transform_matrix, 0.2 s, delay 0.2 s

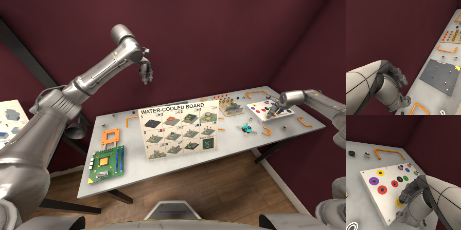R 681 -686 861, -4 5 -100, 64 -76 -7, 29, tips 15 28 134, 25 73 136, 6 73 135, -11 44 71. L 716 136 1114, -16 -2 -99, -97 21 15, 29, tips 15 -28 134, 26 -73 136, 7 -73 136, -11 -43 71. Base. Camera 136 -3 1458, 68 0 -73, -1 -100 0
right matrix: 0.764 0.644 -0.041 0.681 0.645 -0.762 0.054 -0.686 0.004 -0.068 -0.998 0.861; gripper: 0.029; thumb: 0.015 0.028 0.134; index: 0.025 0.073 0.136; middle: 0.006 0.073 0.135; ring: -0.011 0.044 0.071
left matrix: -0.207 -0.966 -0.158 0.716 -0.977 0.212 -0.019 0.136 0.052 0.150 -0.987 1.114; gripper: 0.029; thumb: 0.015 -0.028 0.134; index: 0.026 -0.073 0.136; middle: 0.007 -0.073 0.136; ring: -0.011 -0.043 0.071
base: 0.000 0.000 0.000

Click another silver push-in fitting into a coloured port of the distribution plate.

right matrix: 0.764 0.644 -0.041 0.680 0.645 -0.762 0.056 -0.685 0.004 -0.069 -0.998 0.843; gripper: 0.030; thumb: 0.015 0.027 0.134; index: 0.026 0.073 0.135; middle: 0.007 0.074 0.135; ring: -0.011 0.044 0.070
left matrix: -0.207 -0.966 -0.158 0.716 -0.977 0.212 -0.019 0.137 0.052 0.150 -0.987 1.114
